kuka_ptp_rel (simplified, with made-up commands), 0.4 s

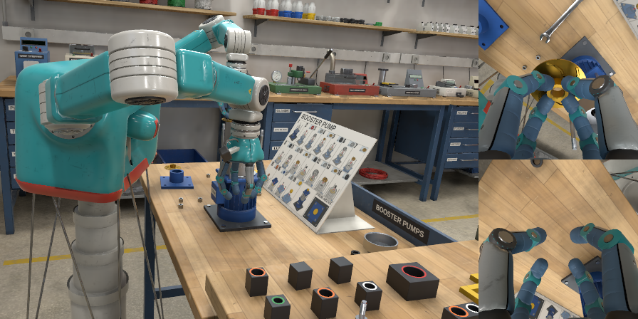R joints 102 70 -90 118 105 -78 -48, 410 -237 181, 0 0 -100, -40 92 0, 37, tips 0 -25 123, 25 0 123, 0 26 123, -25 0 123. L joints 120 68 -89 122 -60 82 99, 354 183 276, 0 0 -100, 91 41 0, 15, tips 0 14 122, 15 0 122, 0 -15 122, -14 0 123. Torso joints 350. Base. Camera 442 -1094 498, -4 96 -27, 100 7 7

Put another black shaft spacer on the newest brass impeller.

R: PTP_REL {A1 -8.95, A2 4.91, A3 -6.24, A4 -0.27, A5 -9.23, A6 8.62, A7 -6.66}
R: GRIP(37.8)
L: PTP_REL {A1 3.46, A2 -15.93, A3 2.28, A4 -15.78, A5 3.55, A6 2.59, A7 1.78}
L: GRIP(0.3)
